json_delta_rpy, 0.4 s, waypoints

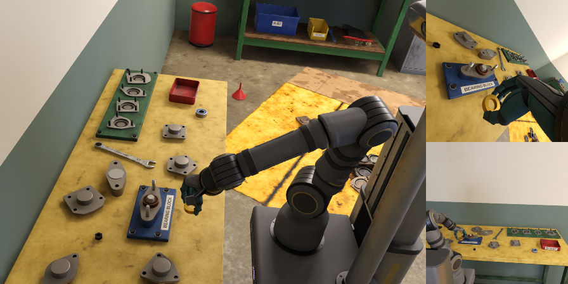R 353 44 92, 0 0 -100, 50 -86 0, 31, tips 13 17 105, 20 61 105, 5 60 105. Base. Camera 355 809 836, -4 -81 -58, -99 -3 11

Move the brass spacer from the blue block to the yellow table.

{"arm": {"position": {"x": -11.7, "y": 5.6, "z": -65.4}, "rotation": {"roll": 0.1, "pitch": 0.4, "yaw": -15.4}, "grip": 0.20, "thumb": {"thumb_x": 1.0, "thumb_y": 16.4, "thumb_z": -3.9}, "index": {"index_x": -1.1, "index_y": -8.1, "index_z": -1.6}, "middle": {"middle_x": 0.8, "middle_y": -8.2, "middle_z": -2.6}}, "base": {"forward": 0.2, "left": 0.2, "turn_left": 0.0}}
